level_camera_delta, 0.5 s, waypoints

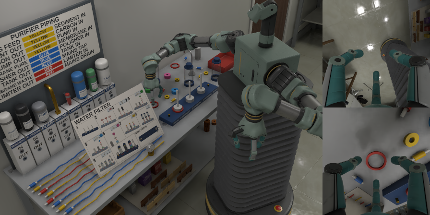R -123 1168 1627, 0 100 0, 90 0 -44, 77, tips 0 -47 147, 41 23 147, -40 23 147. L 268 896 899, -1 100 0, -85 -1 52, 69, tips 0 43 147, 37 -21 147, -37 -21 147. Base. Camera 2017, -4 60 80, 100 6 0

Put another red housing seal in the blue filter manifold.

R499537499500500500501i499500500m500500500 L500500500500501500501t500500500i500500500m500500500 B500500501
